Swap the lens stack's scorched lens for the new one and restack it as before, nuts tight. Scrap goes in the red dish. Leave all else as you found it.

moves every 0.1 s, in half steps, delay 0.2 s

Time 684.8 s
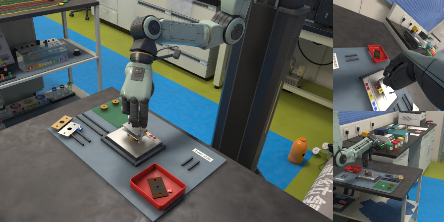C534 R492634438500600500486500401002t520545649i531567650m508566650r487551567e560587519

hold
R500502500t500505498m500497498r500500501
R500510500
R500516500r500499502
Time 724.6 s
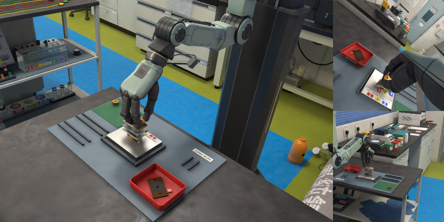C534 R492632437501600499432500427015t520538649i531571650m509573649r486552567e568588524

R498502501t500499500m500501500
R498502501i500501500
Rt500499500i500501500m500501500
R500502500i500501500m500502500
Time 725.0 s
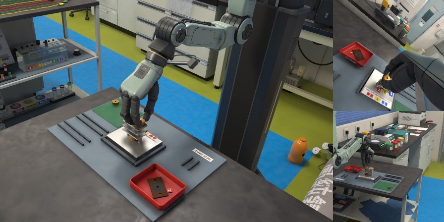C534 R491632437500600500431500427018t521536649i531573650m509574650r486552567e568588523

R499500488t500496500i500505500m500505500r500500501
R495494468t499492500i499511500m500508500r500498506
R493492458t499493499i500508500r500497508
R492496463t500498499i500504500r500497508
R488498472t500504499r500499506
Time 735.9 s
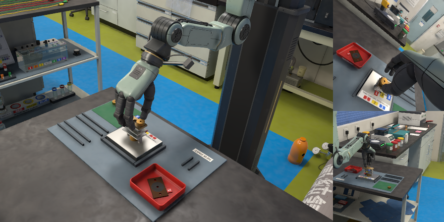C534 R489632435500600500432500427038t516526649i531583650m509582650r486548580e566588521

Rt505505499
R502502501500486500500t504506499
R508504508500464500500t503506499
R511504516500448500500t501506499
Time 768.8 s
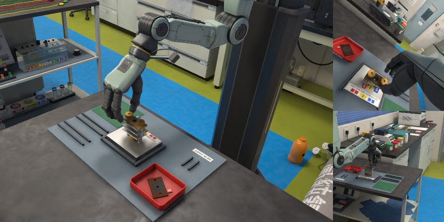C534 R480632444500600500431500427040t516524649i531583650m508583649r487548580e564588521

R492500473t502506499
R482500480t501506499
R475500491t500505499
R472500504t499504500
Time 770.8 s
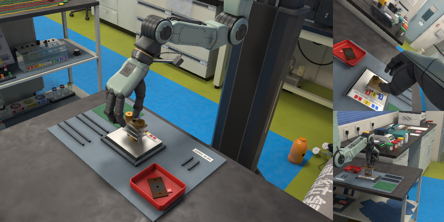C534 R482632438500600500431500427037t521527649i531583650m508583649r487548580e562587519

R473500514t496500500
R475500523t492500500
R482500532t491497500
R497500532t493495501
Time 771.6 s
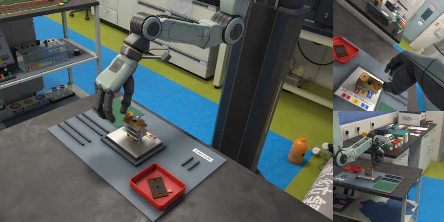C534 R474632443500600500431500427033t516530648i531583650m508583649r487548580e560587519

R525500491t504502500
R516502491t505502500
Rt506503500
Rt506504500
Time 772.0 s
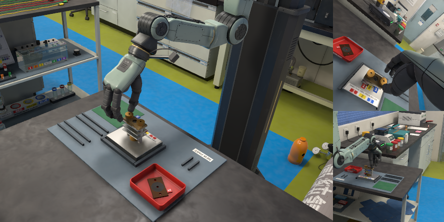C534 R480632444500600500431500427036t515528649i531583650m508583649r487548580e564588521

Rt506504500
Rt505505500
hold
Rt503506499
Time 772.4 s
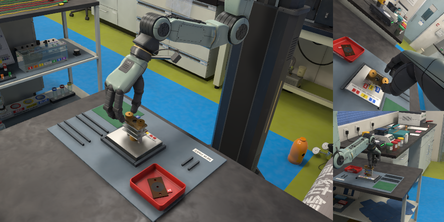C534 R480632444500600500431500427037t519527649i531583650m508583649r487548580e564588522

Rt503507499
R502502499500490500500
R508502506498468501500t503507499
R512504513498450501500
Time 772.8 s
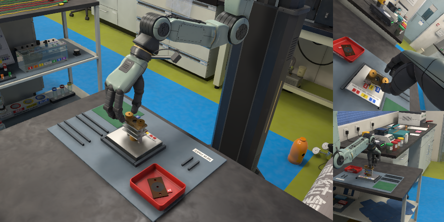C534 R481632444500600500431500427037t520527649i531583650m508583649r487548580e564588522

R513506515500444500500t501504499
R505502511500438500500t498499500
R499500504500434500500t497496500
R496500501499430498500
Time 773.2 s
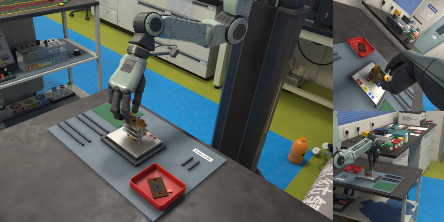C534 R483633446500600500459500409030t523534648i531583650m508583649r487548580e562588522

R496500499501424498500
R496500499502418499500
R496500499500414500500
R498498499499410498500
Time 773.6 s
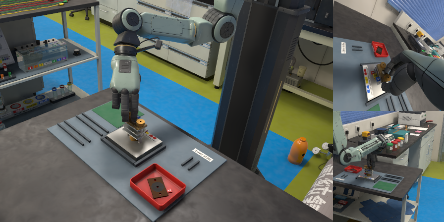C534 R483633447500600500504500400034t520530648i531583650m508583649r487548580e550585517

R499498498501408498500
R501498496501420498500
R501496496502456499500
R504498499502486499500
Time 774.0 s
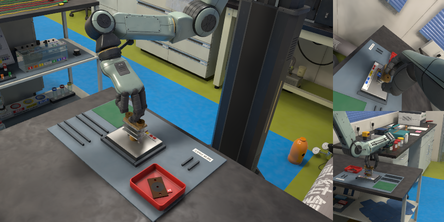C534 R482633446500600499571500430034t520530648i531583650m508583649r487548580e532576506

R505500503m501503501
Rm501503502
Rt499501500i500498500m501500501
Rt499503501i500495500m500497501
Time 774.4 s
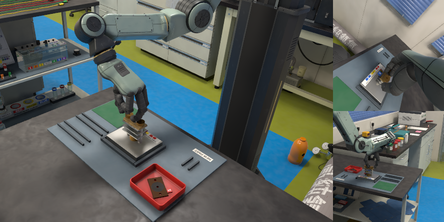C534 R483632446500600500584500446033t520530648i531583650m508581649r487548580e528573502

R502502499m500496500
R502502499t500504500i500495500m500496500
Rt500505500i500495500m500496500
R500502500t500505500i500495500m500496500
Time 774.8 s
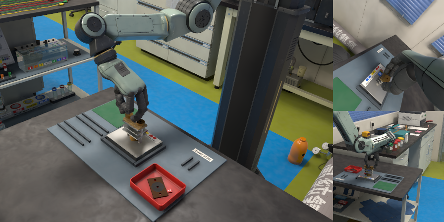C534 R483632446500600500584500446027t519532649i531579650m508578650r487548580e528573502

Rt500499500i500495500m500496500
Rt500499500i500495500m500499500
Ri500495500m500501500
Ri500495500
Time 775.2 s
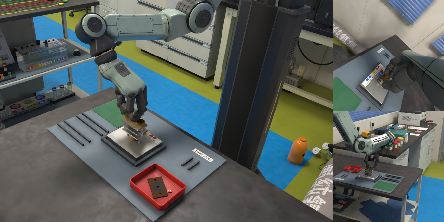C534 R483633446500600500584500446019t519535649i531573650m508574650r487548580e528573502

Ri499494500
Rt501507499i499498499m500498500
Rt501513497i498496497m500495498r500500497
Rt502518495i498493496m499492497r500500496
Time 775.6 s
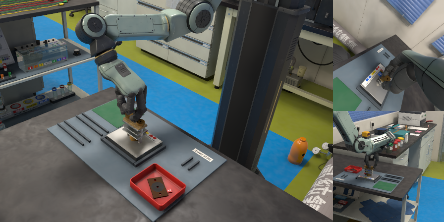C534 R483633446500600500584500446018t519534649i531568651m508574650r487548580e528573502

R499500498500512500500i498492497
R499500498500546500500t501512497i499493498m499495498r500500497
R499500498500578500500t501514496m500494498r500500497
R499498498500590500500t501516495i498491497m500493497r500500497
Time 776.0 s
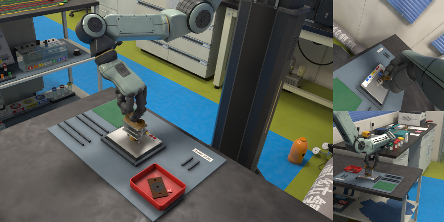C534 R483633446500600500582500442014t520537649i531568650m508573649r487548576e529573503

R500498500501590502500m500492497r500501497
R498500501499586502500r500501497
R498500501498580501500r500501497
R498498501500574500500
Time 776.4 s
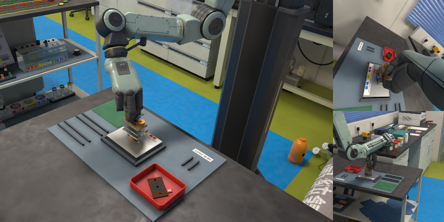C534 R483633446501600501532501405014t519538648i531568650m508573650r487549572e543582513

R498498501501570502500r500501498
R498500501501566502500
R499498502501562502500
R499498502501560502500r500501499
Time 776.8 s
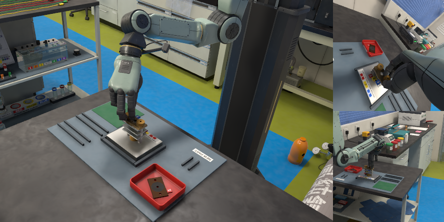C534 R483633445501600500474500403014t519538648i531569650m508573650r487550569e558587520

R499500502501558502500
R499500502501556502500
R499498502502556499500
R499500504502556499500
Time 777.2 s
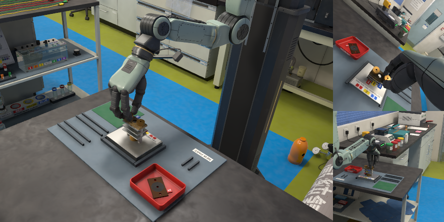C534 R483633445500600500433500425014t519538648i531569650m508574650r487551568e566588524

R499500504502558499500
R501498504502558499500
R501500504502560499500m499490496
R499500504502562499500
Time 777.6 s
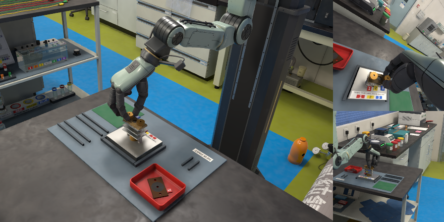C534 R483633445500600499408500461014t519538648i531569650m508574650r487551568e568588523

R502500506504566499500
R502500506504572499500
R502500506504578499500
R502498506504562499500
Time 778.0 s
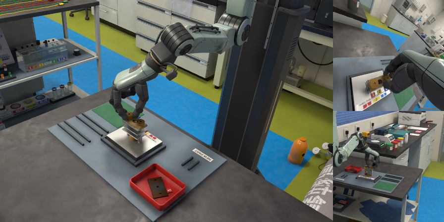C534 R482633445500600499400500507013t518538648i531569650m507573650r487551568e565587516

R504498505503530497500
hold
hold
R505498505t503512497i499493498m500494497
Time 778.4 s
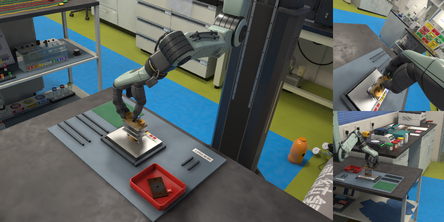C534 R482633445499600499412500547013t517538648i531568650m507572649r487551568e559585507

Rt501504499i500498499m500498499
Rt500499500i499500500m500501500
R505500503i499501500
Rt500499500
R505502503502494499500t500499500i500500499m500501500
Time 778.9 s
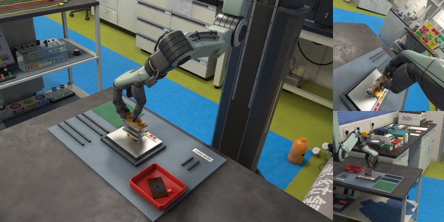C534 R482633445500600500412500547015t518537648i532570650m507573650r487551568e559585506

R505502503502466499500t500497500i499502499m500503500
R505502503501436498500t500494500i499508499m500507500r500499503
R503500503499426498500t501495500i499511499m500507500r500497507
R501500504500428500500t501498500m501503500r500497508
